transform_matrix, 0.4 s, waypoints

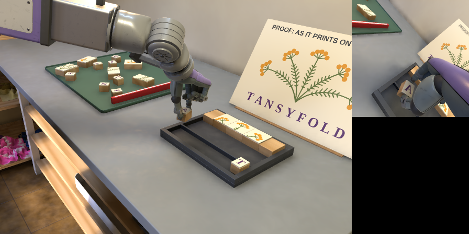R 571 -303 80, 0 2 -100, 94 34 0, 9, tips 15 27 122, 15 69 123, 7 33 71, -8 29 65, -17 31 57. Base. Camera 99 -868 443, 55 70 -46, 79 -61 2
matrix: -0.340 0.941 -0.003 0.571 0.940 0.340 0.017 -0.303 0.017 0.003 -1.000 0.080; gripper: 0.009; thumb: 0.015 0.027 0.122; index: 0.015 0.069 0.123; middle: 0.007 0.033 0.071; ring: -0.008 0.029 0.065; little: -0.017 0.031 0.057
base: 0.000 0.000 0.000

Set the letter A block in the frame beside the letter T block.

matrix: -0.117 0.993 -0.003 0.570 0.993 0.117 0.010 -0.416 0.010 -0.002 -1.000 0.079; gripper: 0.000; thumb: 0.017 0.038 0.119; index: 0.017 0.057 0.121; middle: 0.007 0.033 0.069; ring: -0.009 0.029 0.063; little: -0.016 0.031 0.057
